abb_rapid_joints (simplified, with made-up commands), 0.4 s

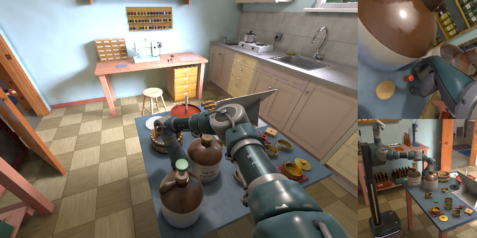R joints 87 24 -121 58 -62 96 3, 535 -188 68, -4 14 -99, -92 -38 -1, 49, tips 15 14 124, 24 79 125, 6 79 125, -10 41 65, -22 39 59. Torso joints 702. Base. Camera 136 -35 678, 74 -29 -60, -37 -93 0
MoveAbsJ [87.0,23.8,-121.3,57.7,-62.5,96.5,3.1], v10, fine, tool0;
g_MoveTo 49.5;
Set_thumb [15.0,14.3,124.0];
Set_index [23.7,79.0,125.0];
Set_middle [6.0,78.6,124.8];
Set_ring [-10.2,40.7,65.4];
Set_little [-21.5,38.6,59.1];
Set_torso [702.4];
Set_base [0.0,0.0,0.0];

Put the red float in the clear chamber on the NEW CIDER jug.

MoveAbsJ [85.2,23.6,-121.5,57.0,-63.1,95.1,2.6], v50, fine, tool0;
g_MoveTo 38.9;
Set_thumb [15.0,19.3,124.0];
Set_index [23.7,72.9,125.0];
Set_middle [6.0,74.6,124.8];
Set_ring [-10.2,40.8,65.6];
Set_little [-20.8,38.8,58.7];
Set_base [0.0,-0.1,0.0];
